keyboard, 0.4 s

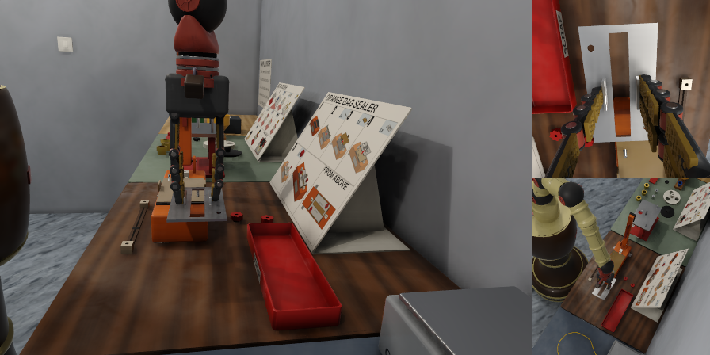R -103 189 572, 0 100 -1, -99 0 -16, 43. Base. Camera 312, 1 28 96, 100 -5 0

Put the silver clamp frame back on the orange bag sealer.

> a31 w84 x6
